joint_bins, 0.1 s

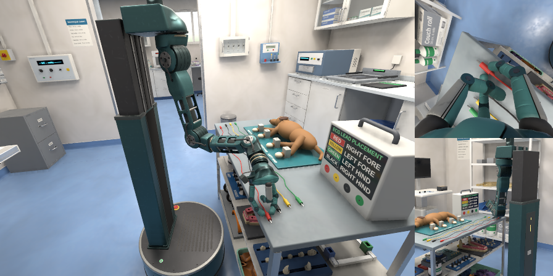R joints 30 8 94 -60 -56 -118, 413 -353 24, 10 -53 -84, -16 83 -54, 27, tips 0 29 106, 16 9 153, -16 9 153. Torso joints 622. Base. Camera 266 -830 518, -8 91 -42, 100 6 -5

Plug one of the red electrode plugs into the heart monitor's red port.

128 128 126 127 129 130 46 128 128 128 128 128 128 128 128 128 128 128 128 128
